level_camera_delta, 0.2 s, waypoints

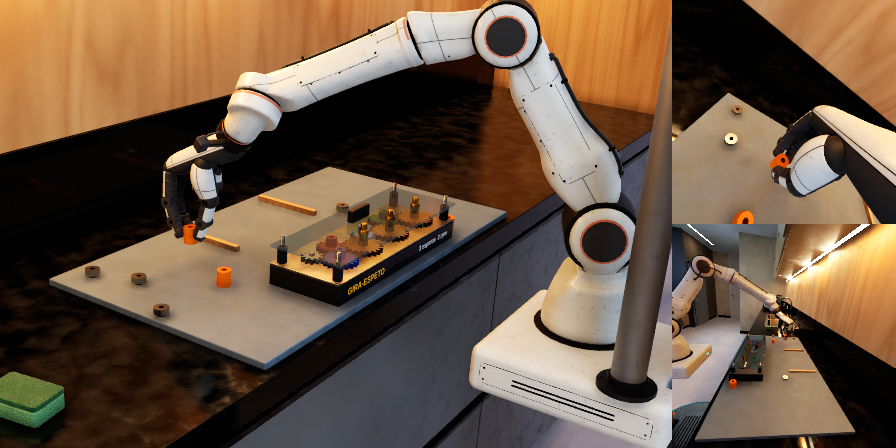R -226 642 1622, -1 100 0, -77 -1 64, 14, tips 21 48 176, 35 84 178, 9 84 178, -15 60 80, -31 59 72. Base. Camera 736, 2 36 93, 100 -5 0

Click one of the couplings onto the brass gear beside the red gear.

R550489505500527499486t503529490i496483494m499486494r500502499l501500500 B500500500
